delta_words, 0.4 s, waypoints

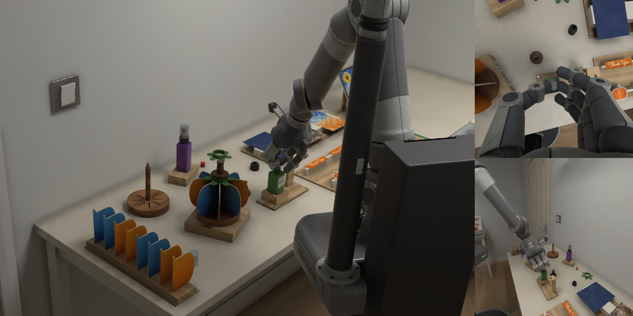R 163 915 1741, -19 90 38, 81 -8 58, 9, tips 0 -17 175, 30 13 177, 0 15 178, -30 13 177. Base. Camera 1050, 2 46 89, 100 -5 0

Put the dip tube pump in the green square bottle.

R up 16 ccw 1 open 9t500495500i500505500m500505500r500505500 B500500500
